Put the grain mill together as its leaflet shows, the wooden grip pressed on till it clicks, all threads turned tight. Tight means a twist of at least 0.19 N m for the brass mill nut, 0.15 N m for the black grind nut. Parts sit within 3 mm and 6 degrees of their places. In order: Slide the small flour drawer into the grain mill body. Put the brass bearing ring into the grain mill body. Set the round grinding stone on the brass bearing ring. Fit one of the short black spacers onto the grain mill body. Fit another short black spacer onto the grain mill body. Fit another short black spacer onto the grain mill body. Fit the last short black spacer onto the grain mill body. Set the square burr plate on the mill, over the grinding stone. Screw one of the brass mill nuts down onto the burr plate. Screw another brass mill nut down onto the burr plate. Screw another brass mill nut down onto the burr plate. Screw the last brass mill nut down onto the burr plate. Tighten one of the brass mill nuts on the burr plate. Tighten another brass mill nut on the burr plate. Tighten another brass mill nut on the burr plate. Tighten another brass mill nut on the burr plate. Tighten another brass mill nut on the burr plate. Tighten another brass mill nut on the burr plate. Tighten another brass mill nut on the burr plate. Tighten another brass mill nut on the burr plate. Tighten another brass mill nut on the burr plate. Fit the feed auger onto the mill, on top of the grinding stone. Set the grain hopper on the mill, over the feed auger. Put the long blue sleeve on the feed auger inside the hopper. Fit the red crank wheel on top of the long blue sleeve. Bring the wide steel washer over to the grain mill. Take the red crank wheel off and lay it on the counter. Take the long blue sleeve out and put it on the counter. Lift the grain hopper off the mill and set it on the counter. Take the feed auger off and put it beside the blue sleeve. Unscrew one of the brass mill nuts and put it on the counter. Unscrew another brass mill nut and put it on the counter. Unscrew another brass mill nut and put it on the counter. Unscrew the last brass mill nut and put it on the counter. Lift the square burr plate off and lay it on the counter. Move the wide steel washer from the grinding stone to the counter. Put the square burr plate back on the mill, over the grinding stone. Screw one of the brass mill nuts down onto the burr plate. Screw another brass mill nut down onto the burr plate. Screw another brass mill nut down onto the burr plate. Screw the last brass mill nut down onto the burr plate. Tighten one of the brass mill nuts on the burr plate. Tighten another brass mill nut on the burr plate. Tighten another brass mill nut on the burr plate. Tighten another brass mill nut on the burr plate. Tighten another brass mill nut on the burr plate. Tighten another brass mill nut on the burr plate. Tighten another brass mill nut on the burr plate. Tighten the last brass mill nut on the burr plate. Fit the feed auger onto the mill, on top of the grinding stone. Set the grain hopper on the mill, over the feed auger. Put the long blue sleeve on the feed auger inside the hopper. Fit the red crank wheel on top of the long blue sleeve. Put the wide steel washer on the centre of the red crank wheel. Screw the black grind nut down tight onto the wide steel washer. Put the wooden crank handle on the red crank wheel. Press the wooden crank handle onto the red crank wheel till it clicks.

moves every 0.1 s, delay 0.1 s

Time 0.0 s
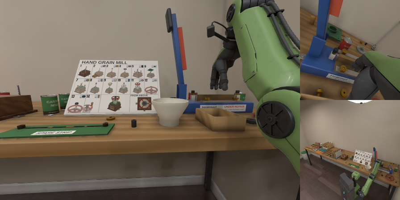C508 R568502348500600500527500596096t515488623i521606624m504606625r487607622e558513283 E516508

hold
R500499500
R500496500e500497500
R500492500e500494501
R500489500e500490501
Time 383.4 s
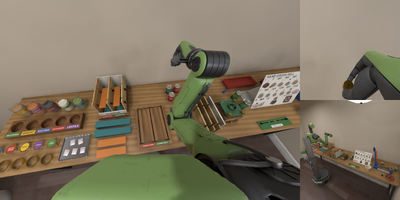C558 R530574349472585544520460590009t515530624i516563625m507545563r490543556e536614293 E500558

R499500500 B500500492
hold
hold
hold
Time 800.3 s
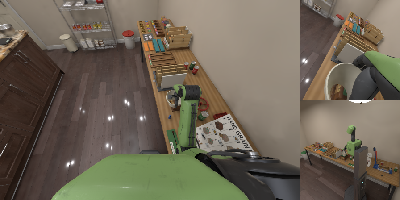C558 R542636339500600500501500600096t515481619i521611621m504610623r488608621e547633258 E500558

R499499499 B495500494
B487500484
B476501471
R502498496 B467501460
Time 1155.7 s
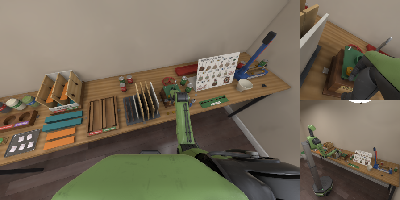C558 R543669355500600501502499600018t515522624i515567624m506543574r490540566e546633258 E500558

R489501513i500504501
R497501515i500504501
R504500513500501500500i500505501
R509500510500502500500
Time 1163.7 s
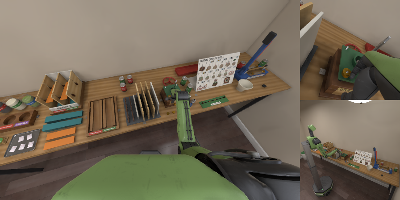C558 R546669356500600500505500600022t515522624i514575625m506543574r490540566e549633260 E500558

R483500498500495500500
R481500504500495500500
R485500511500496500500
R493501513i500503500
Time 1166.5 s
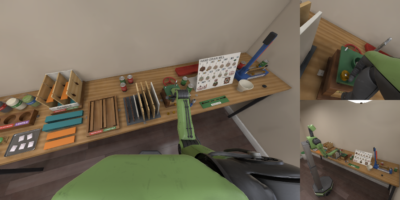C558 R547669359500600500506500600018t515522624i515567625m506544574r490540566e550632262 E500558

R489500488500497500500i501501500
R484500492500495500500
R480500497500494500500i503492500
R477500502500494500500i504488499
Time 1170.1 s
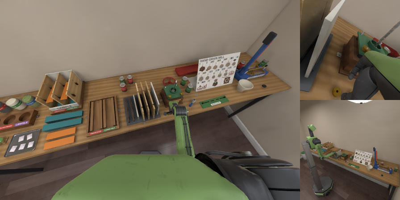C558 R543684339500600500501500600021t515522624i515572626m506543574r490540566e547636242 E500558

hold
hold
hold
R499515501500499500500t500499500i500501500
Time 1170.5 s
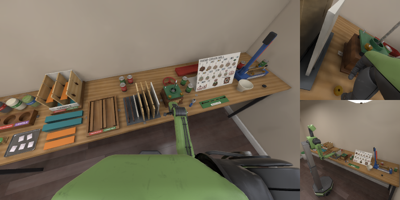C558 R543686339500600500501500600021t515522624i515572626m506543574r490540566e547636242 E500558

R499529501
R499531501
R500523501
R500513500
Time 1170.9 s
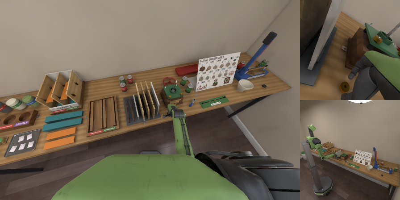C558 R543697339500600500500500600022t515521624i515573626m506543574r490540566e547635243 E500558

R500505500
hold
hold
Rt500504500i499495500
Rt500505500
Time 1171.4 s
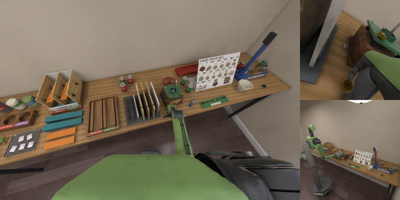C558 R543698340500600500500500600022t515521624i515573626m506543574r490540566e547635243 E500558

Rt500505500i500494500
Rt500504500i500494500
Rt500504500i500494500
Rt500504500i500494500
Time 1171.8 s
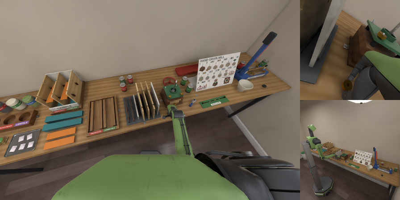C558 R543698340500600500500500600012t515527624i515565626m506543574r490540566e547635243 E500558

Rt500504500
Rt500503499i501495498
Rt501508498i502491497m500500498r500500498
Rt501511497i502488496m500500497r500500497
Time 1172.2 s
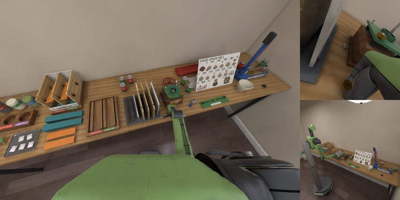C558 R543698340500600500500500600011t515528625i515563626m506543574r490540566e547635243 E500558

Rt501512497m500500497
Rt501512497i501489497m500500497r500500497
Rt501510497i501491497m500500497r500500497
Rt500501500i500499500m500500497
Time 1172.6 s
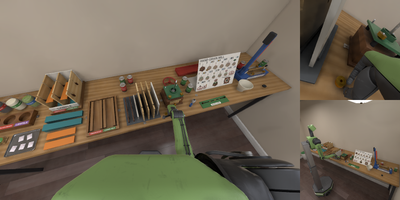C558 R543698339500600500500500600000t516537622i517554623m506544570r490541562e547635243 E500558

Rt500499501i500501501m500500497r500500497
Rt499496503i499505503m500500506r500500506
Rt499500502i499502502
Rt500502501i500500501
Rt500506500i500496500
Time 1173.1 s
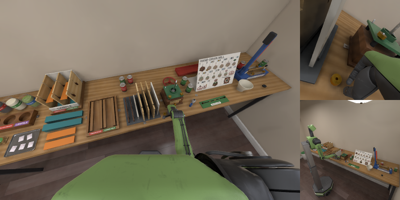C558 R543698340500600500500500600000t515535624i516557625m506543573r490540565e547635243 E500558

Rt500506500i501495500
Rt500505500
Rt500502499
R500499500t500499499i500501499
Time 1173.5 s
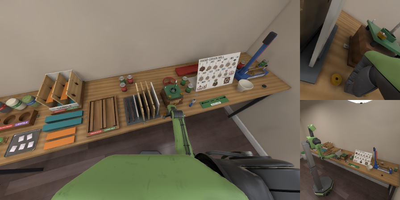C558 R543698340500600500500500600000t515540625i517553626m506544574r490541566e547635243 E500558

R501498500t500491500i499509500
R501497500t500483500i498518500
R501495500t500482500i499518500
R500488500i499512500
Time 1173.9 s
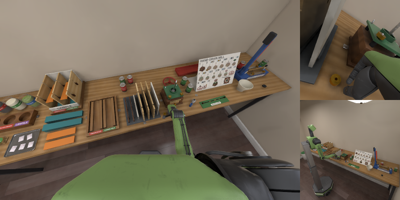C558 R543697340500600500501500600005t515533625i516561626m506544575r490541566e547635243 E500558

R500481500
R495477499500499500500
R488476499500497500500
R483481499500495500500
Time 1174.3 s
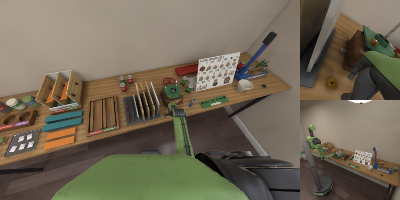C558 R542690339500600500500500600023t515521624i515573626m506544575r490541566e547636242 E500558

R480491499500494500500
R484498499500495500500
hold
hold
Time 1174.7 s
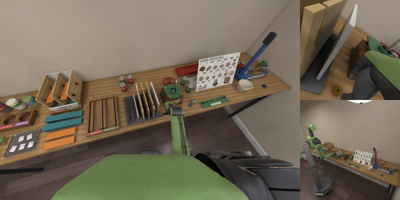C558 R535685339500600500493500600023t515520624i515573626m506544575r490541566e542635242 E500558

R500500500
hold
R499509500
R499524500
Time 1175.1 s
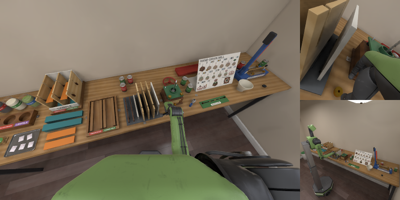C558 R535685339500600500492500600023t515520624i515573626m506544575r490541566e541635242 E500558

R500531500
R500527500
R500518500
hold
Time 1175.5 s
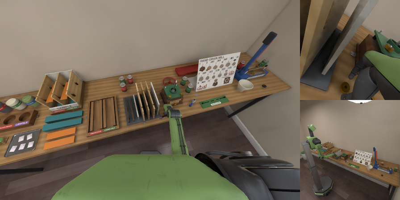C558 R535696339500600500492500600023t515520624i515573626m506544575r490541566e542635243 E500558

R500501500500500500500
hold
hold
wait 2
R501500499
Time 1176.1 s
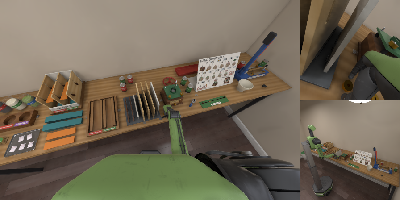C558 R535698339500600500492500600023t515520624i515573626m506544575r490541566e542635243 E500558

hold
hold
hold
R499500500
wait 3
Rt500505500i500494500
hold
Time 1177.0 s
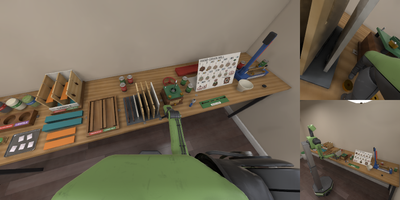C558 R535698339500600500492500600022t515521624i515572626m506544575r490541566e542635243 E500558

Rt500505500i500494499
Rt500504500i500494499
Rt500503500i500495500
Rt500503500
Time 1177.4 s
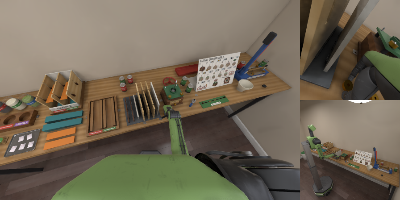C558 R535698339500600500492500600013t515526624i515565625m506544574r490541566e542635243 E500558

Rt500504500i500496500
Rt500502499i500497499r500500499
Rt500506499i501493498m500500498r500500498
Rt501510497i502489496m500500497r500500497
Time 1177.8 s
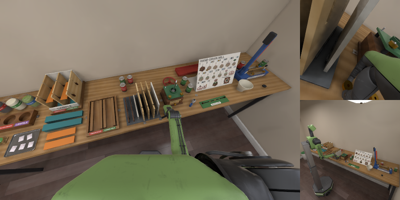C558 R535698339500600500492500600011t515527624i515563625m506544574r490541566e542635243 E500558

Rt501511497m500500497r500500497
Rt501512497i502490497m500500497r500500497
Rm500500497r500500497
Rm500500497r500500497
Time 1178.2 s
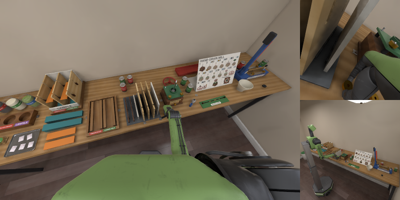C558 R535698339500600500492500600010t516528624i516562625m506544571r490541562e542635243 E500558

Rm500500497r500500497
R501493501
R502481501i501489497m500500497r500501497
R509470503499503500500
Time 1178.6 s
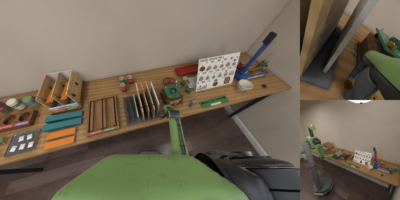C558 R535696339500600500492500600009t516529624i516562625m507544567r490541559e542635243 E500558

R521464506499506500500m500500497
R529461510499509500500m500500497r500501499
R533462510499511500500
R533461509499512500500
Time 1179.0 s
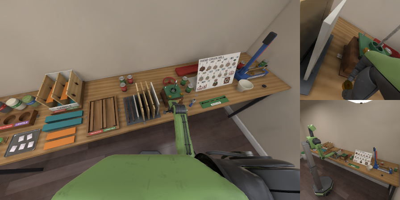C558 R544681342500600499502501600009t516529624i515562625m507544564r490542557e547635244 E500558

R532460506499513500500
R530459504500513500500
R530459502500513500500
R527460501501512499500
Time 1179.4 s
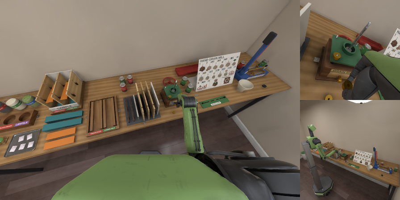C558 R557664344499600499521501598009t516529624i515562625m507544563r490542556e557634249 E500558

R524463499501512499500
R517474498500509500500
R508487499
hold
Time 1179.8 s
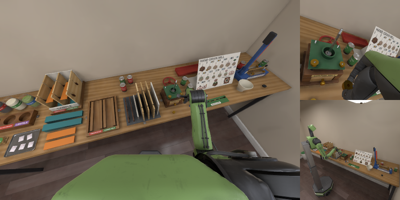C558 R565651344499600500535501594009t516529624i515562625m507544563r490542556e566632254 E500558

hold
hold
B500500505
B500500518
